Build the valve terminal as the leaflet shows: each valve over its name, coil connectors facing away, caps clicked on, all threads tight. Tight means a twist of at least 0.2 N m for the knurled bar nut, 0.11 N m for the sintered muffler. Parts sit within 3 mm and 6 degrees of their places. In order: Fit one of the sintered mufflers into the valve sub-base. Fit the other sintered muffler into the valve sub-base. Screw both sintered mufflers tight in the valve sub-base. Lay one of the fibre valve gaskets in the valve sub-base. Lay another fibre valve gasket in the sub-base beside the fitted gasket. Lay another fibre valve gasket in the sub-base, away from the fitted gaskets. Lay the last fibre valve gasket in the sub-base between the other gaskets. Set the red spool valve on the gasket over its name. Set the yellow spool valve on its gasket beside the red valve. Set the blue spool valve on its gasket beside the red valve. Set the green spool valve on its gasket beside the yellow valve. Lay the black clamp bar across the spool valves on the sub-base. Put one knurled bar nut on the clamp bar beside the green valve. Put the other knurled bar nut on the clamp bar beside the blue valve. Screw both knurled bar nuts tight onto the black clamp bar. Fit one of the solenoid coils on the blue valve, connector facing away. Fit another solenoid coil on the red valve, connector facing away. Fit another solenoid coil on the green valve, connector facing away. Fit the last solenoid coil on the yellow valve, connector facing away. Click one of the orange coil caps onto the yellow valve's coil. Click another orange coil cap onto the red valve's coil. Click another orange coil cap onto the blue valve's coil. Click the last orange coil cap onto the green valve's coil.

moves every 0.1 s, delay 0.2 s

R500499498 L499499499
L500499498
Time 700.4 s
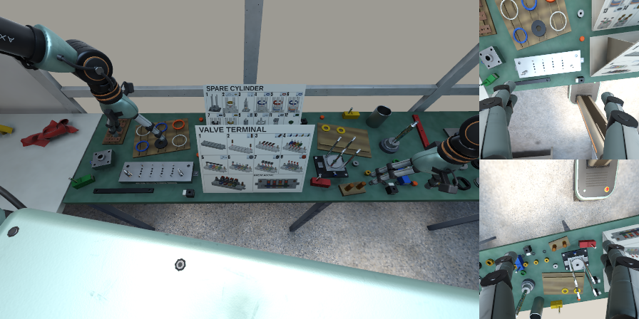C560 R610626305500600500401500517126t500425646i512574647m488574647e622512248 L416618342500600500599500483126t500575645i512426647m488426647e389502293

L502500498500499499500
L504502498501496496500
L506503498501494494500
R499499499 L510504497501491492500
L513505497501489490500
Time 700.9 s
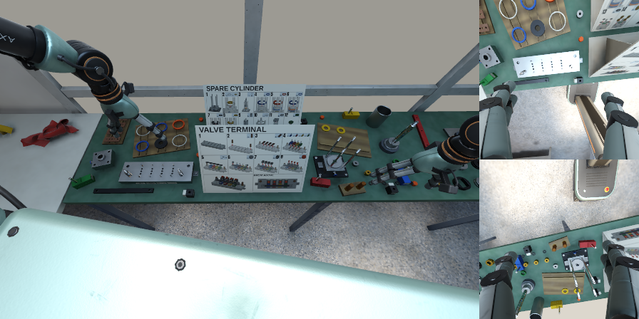C560 R610626305500600500401500517126t500425646i512574647m488574647e622512248 L417618342504600500599497487126t500575645i512426647m488426647e387503292

L516506498501486487500
L518505499501483485500
L519504500501481484500
L521502501500478482500
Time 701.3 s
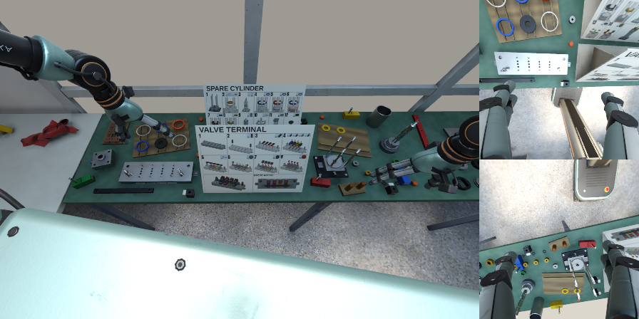C560 R610626305500600500401500517126t500425646i512574647m488574647e622511249 L424621341519598504598481505126t500575645i512426647m488426647e382508290

L522501502499476480500
L522499504499473478500
L520498507498470477500
L517495509496469476500
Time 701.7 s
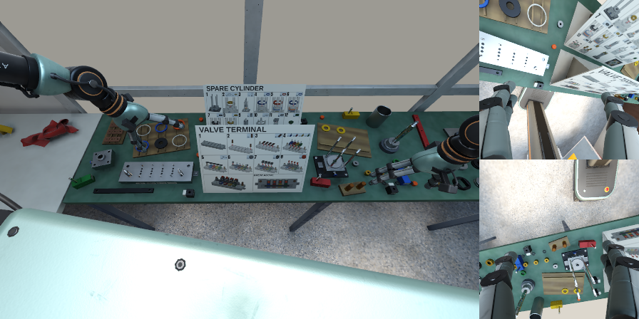C560 R610626305500600500401500517126t500425646i512574647m488574647e622511249 L434622343543589514582455536126t500575645i512426647m488426647e374517286

L514494510494467474500
L510493512493465473500
L505493513492463472500
L499494513491463472500
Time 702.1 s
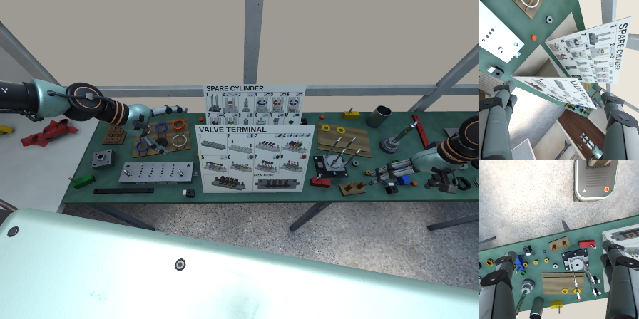C560 R610626305500600500401500517126t500425646i512574647m488574647e622511249 L442620348561571534535437570126t500575645i512426647m488426647e366529280

L493496512489462471500
L487498512487460469500
L481502510486459468500
L476506507486459469500e495542472
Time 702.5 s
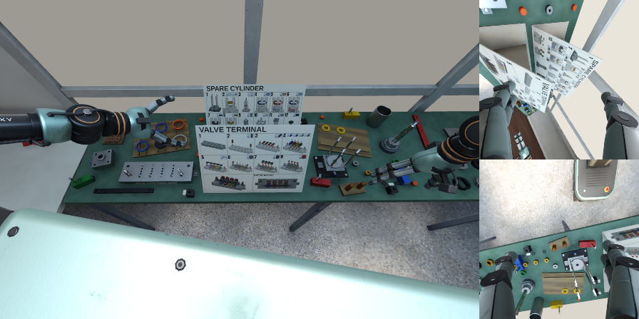C560 R610626305500600500401500517126t500425646i512574647m488574647e622511249 L441618356561552560466449579126t500575645i512426647m488426647e359546270

L472510504486460470500e498539473
L469514501485459469500e502540473
L467517498486459471500
L465521493486458471500
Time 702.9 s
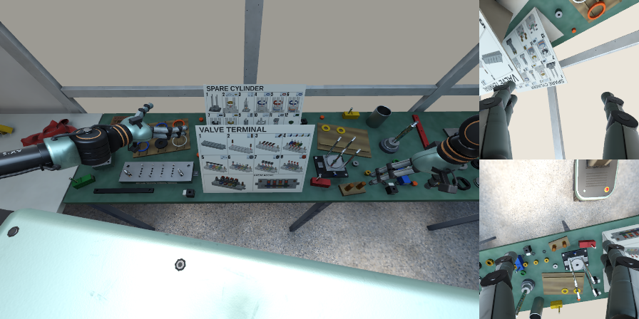C560 R610626305500600500401500517126t500425646i512574647m488574647e622511249 L430621360539544581411494546126t500575645i512426647m488426647e358564258

L466524488486459473500
L469527483486460475500
L474530478485461476500
L480531474485463478500
